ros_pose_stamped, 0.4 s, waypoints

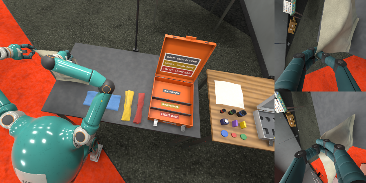R 519 -28 402, 74 13 -66, -67 15 -72, 0, tips 0 2 143, 12 -2 144, -12 3 146. L 511 211 402, 74 -13 -66, -67 -17 -72, 0, tips 0 1 144, 12 -5 147, -12 -4 147. Base. Camera -21 -534 1124, 46 4 -89, 18 -98 5
right_pose: {position: {x: 0.5193, y: -0.0276, z: 0.4018}, orientation: {x: -0.615, y: 0.673, z: -0.219, w: 0.349}}
right_gripper: {position: 0.0000}
right_thumb: {thumb_x: 0.0000, thumb_y: 0.0018, thumb_z: 0.1435}
right_index: {index_x: 0.0115, index_y: -0.0024, index_z: 0.1442}
right_middle: {middle_x: -0.0115, middle_y: 0.0027, middle_z: 0.1463}
left_pose: {position: {x: 0.5110, y: 0.2113, z: 0.4020}, orientation: {x: -0.677, y: 0.608, z: -0.352, w: 0.217}}
left_gripper: {position: 0.0000}
left_thumb: {thumb_x: 0.0000, thumb_y: 0.0005, thumb_z: 0.1444}
left_index: {index_x: 0.0115, index_y: -0.0054, index_z: 0.1473}
left_middle: {middle_x: -0.0115, middle_y: -0.0042, middle_z: 0.1468}
base: {forward: 0.0000, left: 0.0000, turn_left: 0.000}

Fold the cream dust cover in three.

right_pose: {position: {x: 0.5406, y: -0.0356, z: 0.4011}, orientation: {x: -0.614, y: 0.673, z: -0.219, w: 0.349}}
right_gripper: {position: 0.0002}
right_thumb: {thumb_x: 0.0000, thumb_y: 0.0247, thumb_z: 0.1262}
right_index: {index_x: 0.0115, index_y: -0.0181, index_z: 0.1345}
right_middle: {middle_x: -0.0115, middle_y: -0.0193, middle_z: 0.1341}
left_pose: {position: {x: 0.5330, y: 0.2040, z: 0.4031}, orientation: {x: -0.677, y: 0.608, z: -0.353, w: 0.218}}
left_gripper: {position: 0.0006}
left_thumb: {thumb_x: 0.0000, thumb_y: -0.0262, thumb_z: 0.1258}
left_index: {index_x: 0.0115, index_y: 0.0181, index_z: 0.1335}
left_middle: {middle_x: -0.0115, middle_y: 0.0186, middle_z: 0.1341}
base: {forward: -0.0197, left: 0.0070, turn_left: 0.001}
